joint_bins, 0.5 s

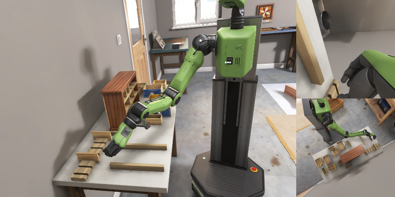R joints 33 23 72 -51 -40, 685 -441 93, 25 -71 -66, 94 33 -1, 25, tips 15 27 124, 21 67 126, 4 67 125, -12 67 122. Torso joints 666. Base. Camera 1217 79 663, -79 -44 -42, -44 89 -11

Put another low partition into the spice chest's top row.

132 133 103 150 131 66 128 128 128 128 128 128 128 128 128 128 128 128 128 128 128 128
